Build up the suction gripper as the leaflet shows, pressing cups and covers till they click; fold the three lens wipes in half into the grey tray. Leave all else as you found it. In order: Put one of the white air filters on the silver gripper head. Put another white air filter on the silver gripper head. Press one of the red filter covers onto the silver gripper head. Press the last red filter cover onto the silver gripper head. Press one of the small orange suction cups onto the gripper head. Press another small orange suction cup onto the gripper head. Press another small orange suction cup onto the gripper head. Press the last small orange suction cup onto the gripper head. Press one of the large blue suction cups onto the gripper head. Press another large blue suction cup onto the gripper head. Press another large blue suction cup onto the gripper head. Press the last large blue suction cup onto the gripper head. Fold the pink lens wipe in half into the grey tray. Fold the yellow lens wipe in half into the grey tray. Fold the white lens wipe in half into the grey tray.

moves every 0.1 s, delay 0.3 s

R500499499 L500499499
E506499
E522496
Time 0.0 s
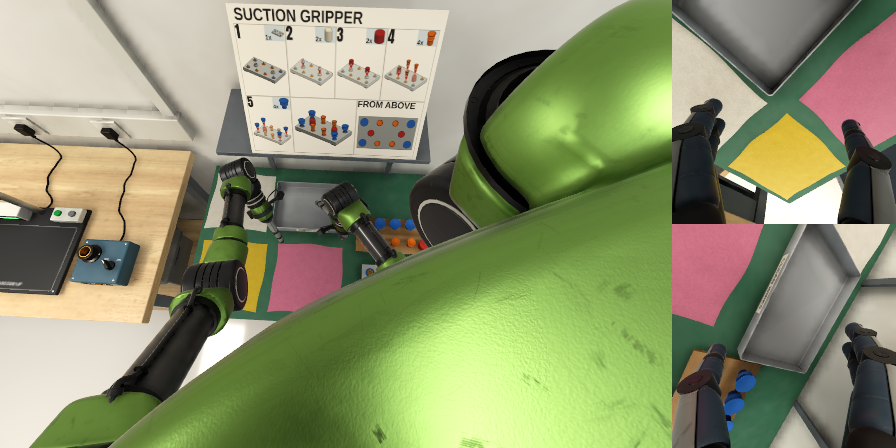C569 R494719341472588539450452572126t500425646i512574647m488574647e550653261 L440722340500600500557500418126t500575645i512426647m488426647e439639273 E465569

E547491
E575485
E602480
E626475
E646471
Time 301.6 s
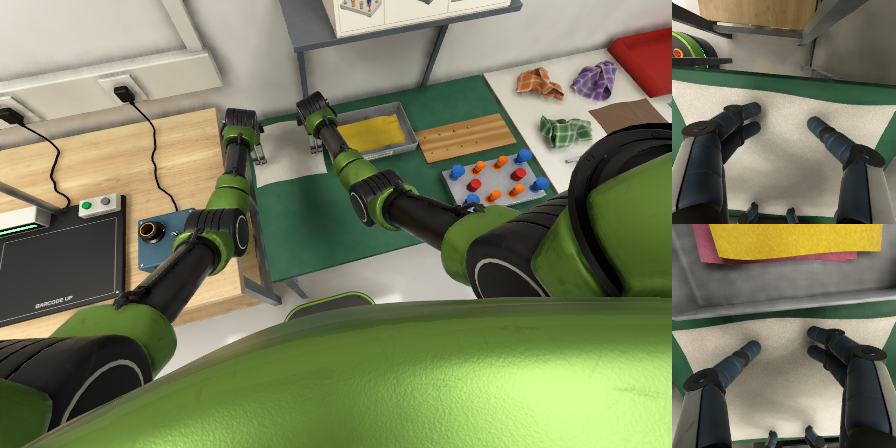C569 R478702410500600499526499404051t500466646i512533647m488533647e522630317 L430702398500600499474501597050t500535646i512467647m488467646e439629296 E485569

R500501498 L500501498
R501501497t500504499i500497499m500497499 L501501497t500496500i500503500m500502500
R501501496t500507499i500494499m500494499 L501501496t500493499i500506500m500505500
R501500495t500508498i500494499m500493499 L501501496t500492498i500506499m500506499
R501500495t500508499i500494499m500494499 L501501496t500492498i500507499m500506499
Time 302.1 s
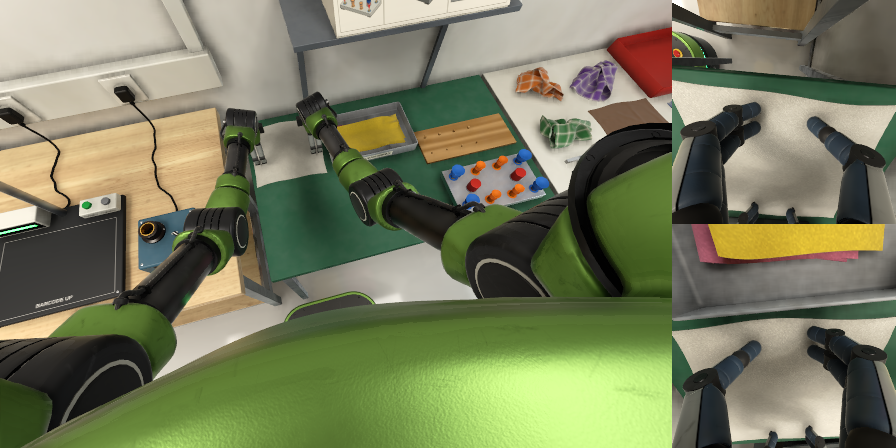C569 R479704407500600499526499403050t500466646i512533647m488533647e522632314 L431704395500600499474501597050t500534645i512467646m488467646e440631294 E485569

R501500496t500507499i500494499m500495499 L501501496t500494499i500507499m500506499
R501500497t500505500i500495500m500496500 L501500496
R501499497t500504500i500495500m500496500 L501500496t500497500i500507500m500504500
R501499496t500504500i500495500m500496500 L501500496t500497500i500507500m500504500
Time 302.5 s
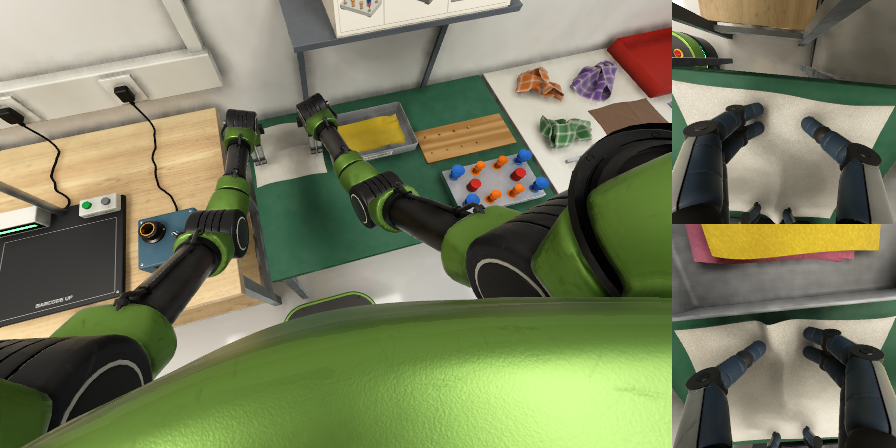C569 R478702409500600499526499404038t500473644i512528646m488527646e522631316 L431702397500600499474501597039t500527644i512470646m488472646e439630296 E485569

R501499496t500504500i500495500m500496500 L501500496t500497500
R501500496t500504499i500495499m500496499 L501500496t500497500i500506499m500503500
R501500497t500504499i500495499m500496499 L501500496t500496500i500506499m500503500
R501500496t500504500m500496500 L501500496i500506499m500503500
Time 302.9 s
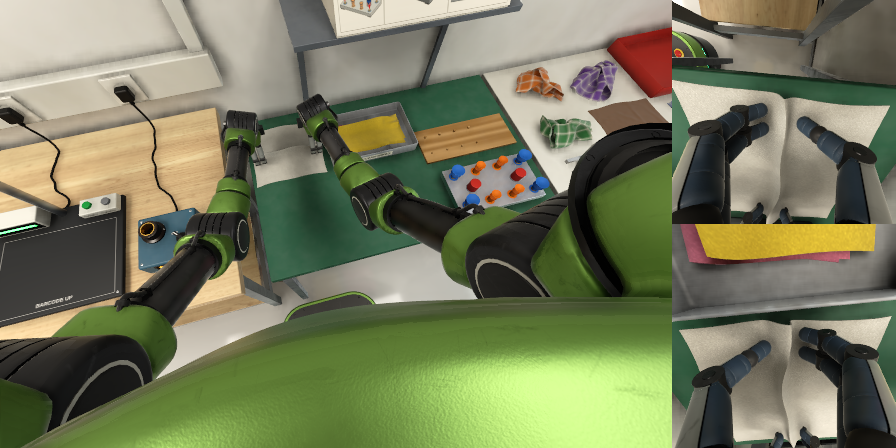C569 R478702408500600499526499404028t500478644i512524646m488523646e522632315 L431702396500600499474501597029t500522644i512475646m488477645e440631295 E485569

R501499496t500503500i500497500 Lt500497500m500503500
R501499496t500503500i500497500m500498500 L501500496t500497500i500505500m500503500
R501499496t500503499i500496500m500497500 Li500505500m500503500
Rt500503499 Lt500497500m500503500
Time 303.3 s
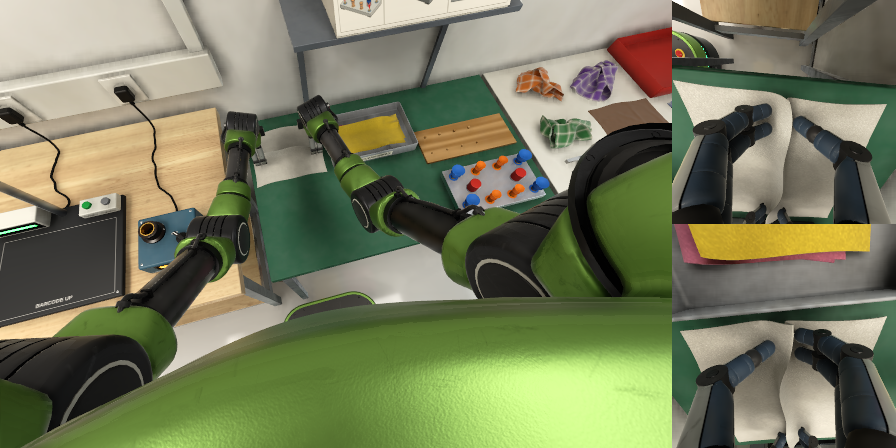C569 R479702407500600499526499404020t500482643i512519645m488519645e523633314 L431702396500600499474501597022t500519644i512479645m488480645e440632293 E485569

Rt500503500i500497500m500497500 L500500498t500497499i500505499m500503499
hold
Rt500500501i500499500m500499500 Lt500499500i500503500m500501500
Ri500500501 Lt500502501i500501500m500499501
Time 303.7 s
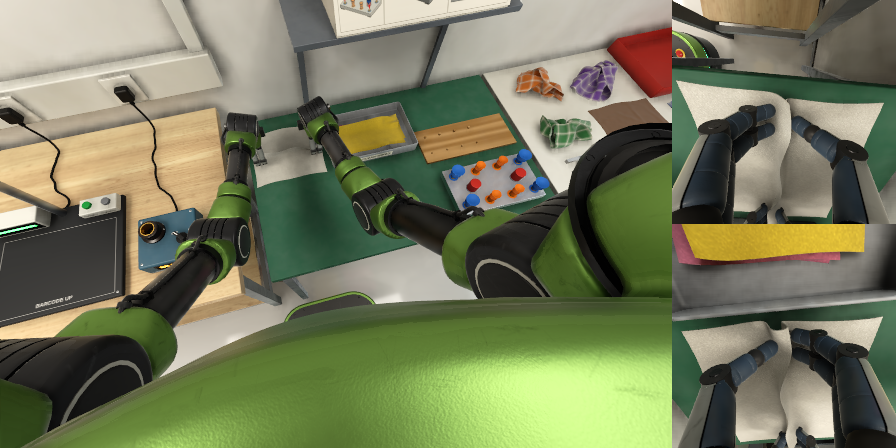C569 R479702406500600499526499404013t500485643i512515645m488515645e523634313 L431702395500600499474501597015t500515644i512483646m488484645e440632293 E485569

Rt500498501m500501501
Ri500501501 Lt500503501
Lt500502501i500500501m500499501
R501500500 Lt500502501i500499501
Rt500499501 Lm500498501
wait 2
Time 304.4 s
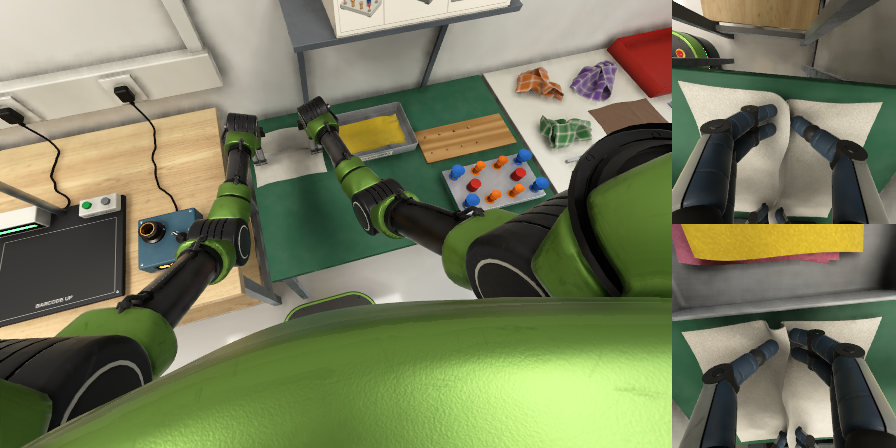C569 R479702406500600499526499404011t500485644i512514646m488514646e523634313 L431702395500600499474501597015t500516644i512484646m488485646e440632292 E485569

hold
R500500500t500502500i500498500m500498500 L500500499t500497500i500502500m500501500
R500499501t500507497i500494498m500493498 L500499499t500492497i500506498m500505498
Rt500513494i500489496m500489496 Lt500487494i500511496m500510496
Rt500513494i500489496m500489496 Lt500487494i500512496m500510496
Lm500507498
Rt500508497 Lt500494498
Lm500506499
